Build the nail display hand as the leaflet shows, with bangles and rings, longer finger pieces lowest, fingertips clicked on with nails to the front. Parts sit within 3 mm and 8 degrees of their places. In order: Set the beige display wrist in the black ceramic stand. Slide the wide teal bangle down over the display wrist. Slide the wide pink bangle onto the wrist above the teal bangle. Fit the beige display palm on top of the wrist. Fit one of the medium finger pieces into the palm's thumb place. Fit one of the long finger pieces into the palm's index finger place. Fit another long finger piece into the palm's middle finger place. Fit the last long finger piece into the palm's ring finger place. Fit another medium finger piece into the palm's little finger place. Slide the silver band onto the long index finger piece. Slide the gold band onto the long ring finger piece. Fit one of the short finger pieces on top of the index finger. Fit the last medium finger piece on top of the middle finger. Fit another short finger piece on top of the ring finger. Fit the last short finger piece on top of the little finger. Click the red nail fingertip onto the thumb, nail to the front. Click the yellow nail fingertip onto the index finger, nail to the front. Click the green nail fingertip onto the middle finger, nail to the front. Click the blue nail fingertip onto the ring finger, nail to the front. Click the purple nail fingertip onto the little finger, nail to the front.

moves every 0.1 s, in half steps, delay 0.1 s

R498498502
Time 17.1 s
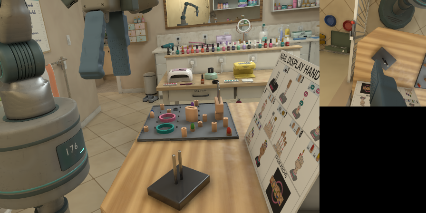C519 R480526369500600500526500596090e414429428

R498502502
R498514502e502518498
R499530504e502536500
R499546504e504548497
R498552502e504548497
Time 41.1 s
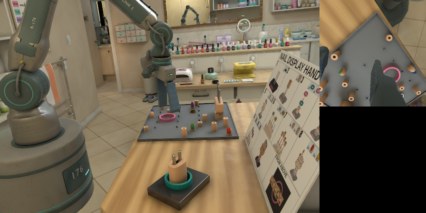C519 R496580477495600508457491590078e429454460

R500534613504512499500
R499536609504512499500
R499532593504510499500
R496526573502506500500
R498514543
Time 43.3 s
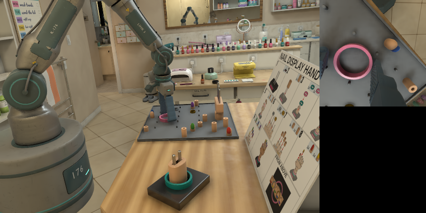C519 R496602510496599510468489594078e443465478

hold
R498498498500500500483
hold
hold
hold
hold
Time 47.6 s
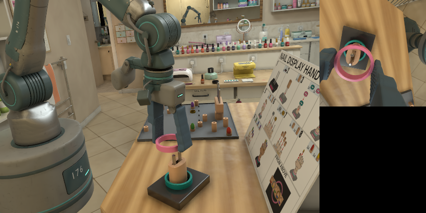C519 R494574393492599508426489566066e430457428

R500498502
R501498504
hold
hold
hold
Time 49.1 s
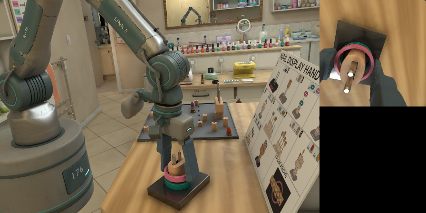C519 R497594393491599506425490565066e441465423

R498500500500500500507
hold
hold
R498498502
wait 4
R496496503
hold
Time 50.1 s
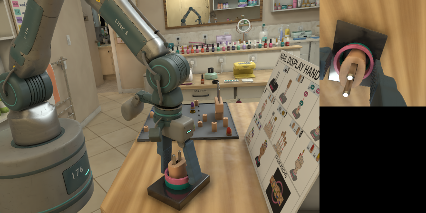C519 R497595393491599506425490565074e442466422

hold
hold
R496494503
R495486505
R495458505
R498430502
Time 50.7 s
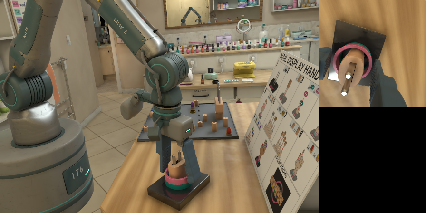C519 R496594393491599506425489565074e441465423

R500404502
R504396512500498500462
R520412544500494498500
R539440577500490498500
R550462598500486498500
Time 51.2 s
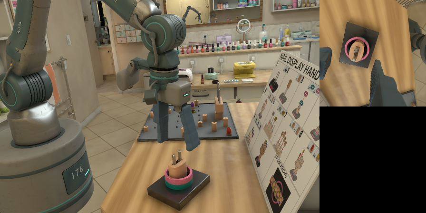C519 R498573396492600506424490564073e432458429

R551472602500484498500
R549476602499484496500
R549480604501482496500
R551482604501482496500
R551486604501480496500
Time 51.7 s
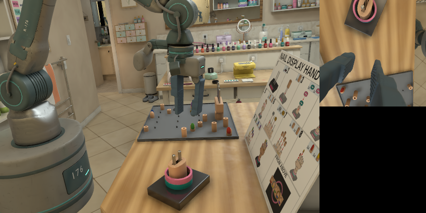C519 R511566421494600503416493553036e434456440

R551486604501480496500
R551488604501480496500
R551492602499480496500
R551494602499480496500
R551496602499480496500
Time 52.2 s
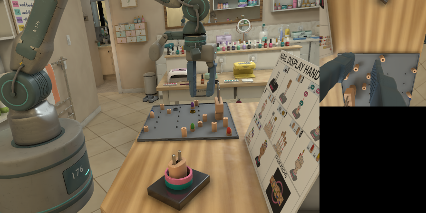C519 R524563448496600502408495538036e440459451

R551496602501480496500
R551498602501482496500
R551502602501482496500
R551504602499484496500
R548508598499486496500
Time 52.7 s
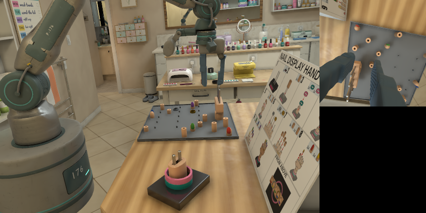C519 R538563474498600500402498522036e450467462

R540508583499490496500
R531508564502492498500
R515504534
R504500512502498498500
R498496498
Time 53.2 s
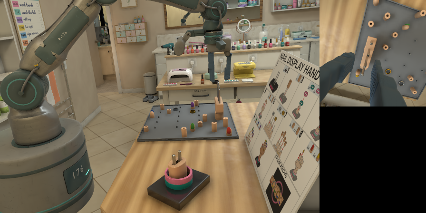C519 R547565494499600499401499513036e458476471

hold
hold
hold
R497498496
R497496494
hold
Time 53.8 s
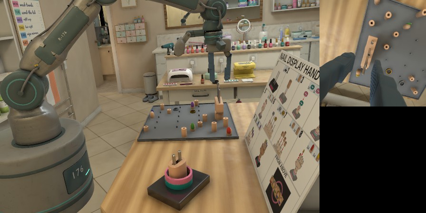C519 R547565494500600500401500513036e458476471

hold
hold
R494516499
R490536497
R490560497
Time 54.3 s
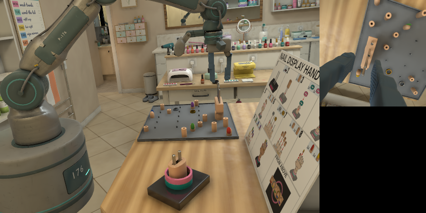C519 R547566493500600500401500513036e458476471

R494572499
R496580499
R498578498
R498562498
R498548498
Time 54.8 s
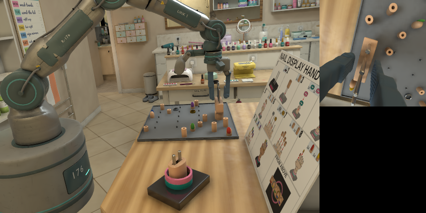C519 R546585493500600500401500513036e462481472

R500526498
R502512498
R502500498
hold
hold
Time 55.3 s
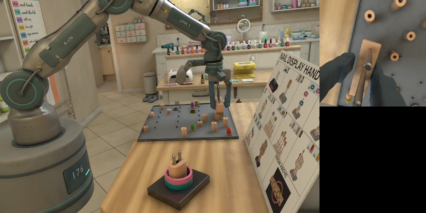C519 R547592493500600500401500513036e465484473

R498498498500500500464
hold
hold
hold
R496496499
hold
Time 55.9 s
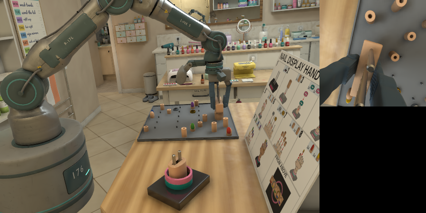C519 R547592493500600500401500513026e465484473

hold
hold
R496466499
R493436491500502500500
R478426461500506500500
R459440427500510500500
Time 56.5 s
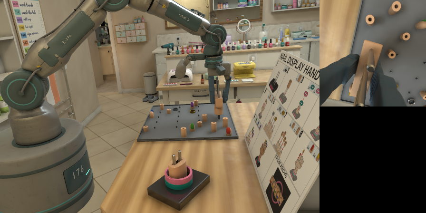C519 R546585492500600500401500514026e463481472

R450454406502514500500
R448458402500516500500
R448466402498516502500
R448468402498518502500
R448470400500520502500
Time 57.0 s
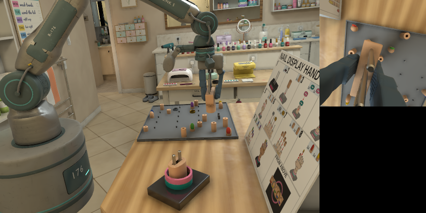C519 R534575468500600500403500526026e451468461

R446470401500520500500
R446470401498520500500
R446472401498520500500
R447474398498520502500
R447476398498520502500
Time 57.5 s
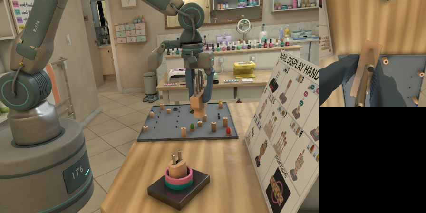C519 R521568443500600501410500543026e439459450

R447476398498520502500
R446478401500520500500
R445480399500518500500
R447480398498518500500
R447484398498516502500
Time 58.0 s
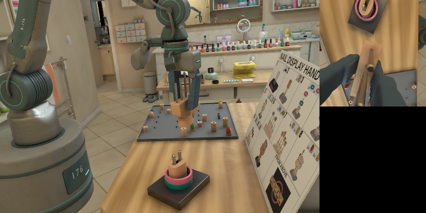C519 R508563418500600501418499557026e429454441

R448488402498514502500
R456498419498512500500
R467506440498508500500
R483506468
hold
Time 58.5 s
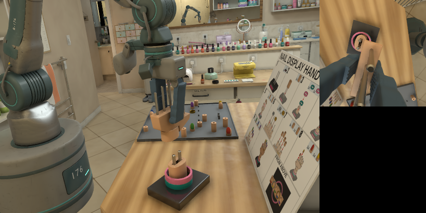C519 R497563397500600501425499566026e423453435

hold
hold
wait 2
R499498504
hold
R499496504
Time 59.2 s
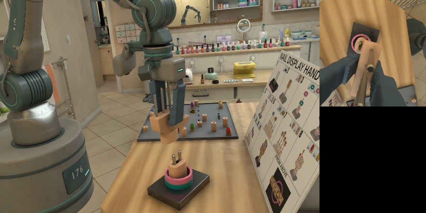C519 R498563397499600501425499566026e424453434

hold
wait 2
R503498490
R509502477
R513508466
R513512466498502498500
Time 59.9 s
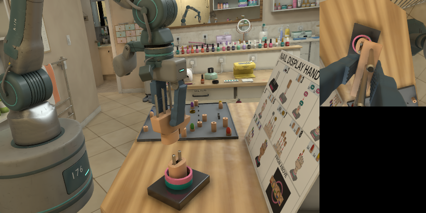C519 R498564395499600501424499566026e425454433

R509516477
R503520490
R500520498
R498516500
R498506502
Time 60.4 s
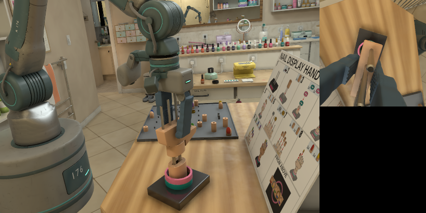C519 R501569389500600500425500566026e429456429

hold
hold
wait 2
R498512502
R498526502
R498526502
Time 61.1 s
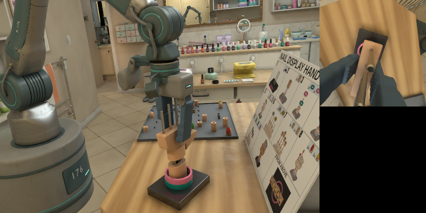C519 R501572389500600500425500566026e430457429

R498512502502500500510
R496502503500500500507
hold
hold
hold
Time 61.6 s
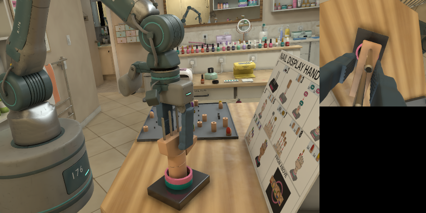C519 R501575389500600500425500566033e432458428

hold
R498494502
R497486505
R497456505
R496424503
R498396502
R498386502
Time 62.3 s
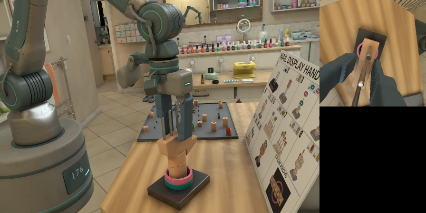C519 R500567390500600500425500566033e428456430

R503384508
R507394521500500500495
R518440556500502500500
R529492591500504502500
R535530608500504502500
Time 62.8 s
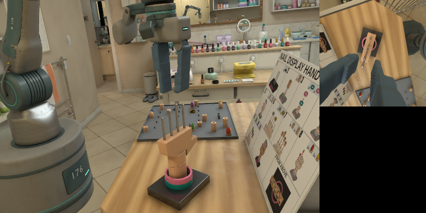C519 R502542394500600500425500567028e420451436

R535542608502506500500
R533546604502506498500
R533550604502506500500
R533552604502506500500
R533554602502506500500
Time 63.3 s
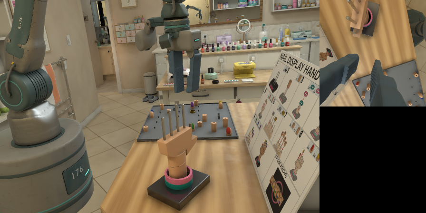C519 R511552421499600500429500570028e426453443

R532556601502506498500
R532556601502508498500
R532556601502508498500
R532554601500506498500
R532554601502506498500
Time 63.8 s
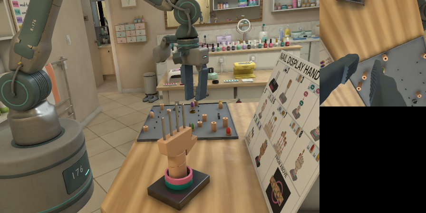C519 R520567447499600500434500575028e437457451

R532554601502506500500
R532554599502506500500
R534552600502506498500
R534550600502506498500
R532548599502504498500
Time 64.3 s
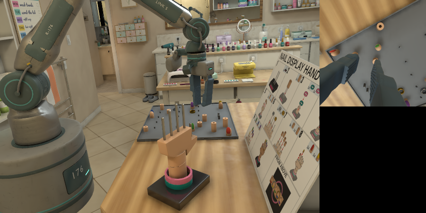C519 R529581472499600499438500578028e449466462

R528542585502504498500
R522530568
R511514537
R502504512
hold
